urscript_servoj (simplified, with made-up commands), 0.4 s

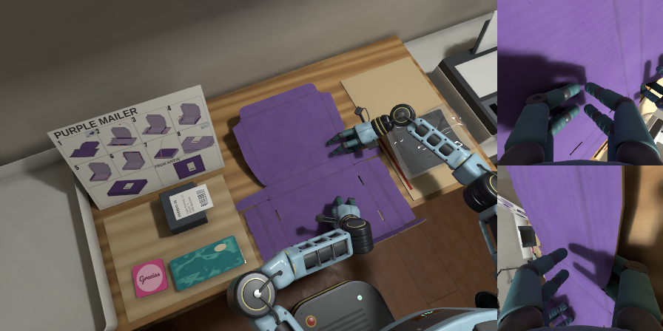R joints 78 32 -78 51 -51 68 -80, 639 -116 35, 12 78 -61, 0 -61 -79, 35, tips 18 -25 131, 19 26 131, -19 28 132, -19 -25 131. L joints 101 25 -104 118 -118 64 72, 451 -32 20, 46 -27 -84, 73 -43 54, 5, tips 19 14 131, 19 -8 129, -19 -8 129, -19 14 131. Torso joints 544. Base. Camera 320 331 1030, 35 -14 -93, -39 -92 0
right: servoj([1.3645, 0.5534, -1.3655, 0.8829, -0.8944, 1.1787, -1.3977])
right: rq_move(175)
right: set_thumb([0.018, -0.025, 0.131])
right: set_index([0.019, 0.026, 0.131])
right: set_middle([-0.019, 0.028, 0.132])
right: set_ring([-0.019, -0.025, 0.131])
left: servoj([1.7583, 0.4311, -1.8217, 2.0579, -2.0510, 1.1099, 1.2547])
left: rq_move(243)
left: set_thumb([0.019, 0.014, 0.131])
left: set_index([0.019, -0.008, 0.129])
left: set_middle([-0.019, -0.008, 0.129])
left: set_ring([-0.019, 0.014, 0.131])
set_torso([0.544])
set_base([0.000, 0.000, 0.0000])

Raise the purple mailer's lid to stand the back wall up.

right: servoj([1.3735, 0.5483, -1.3701, 0.8762, -0.8982, 1.1865, -1.3875])
right: rq_move(176)
right: set_thumb([0.018, -0.026, 0.131])
right: set_middle([-0.019, 0.018, 0.129])
right: set_ring([-0.019, -0.026, 0.131])
left: servoj([1.7416, 0.4231, -1.8358, 2.0465, -2.0634, 1.1010, 1.2615])
left: rq_move(172)
left: set_index([0.019, -0.039, 0.136])
left: set_middle([-0.019, -0.034, 0.136])
set_base([0.000, 0.000, -0.0002])
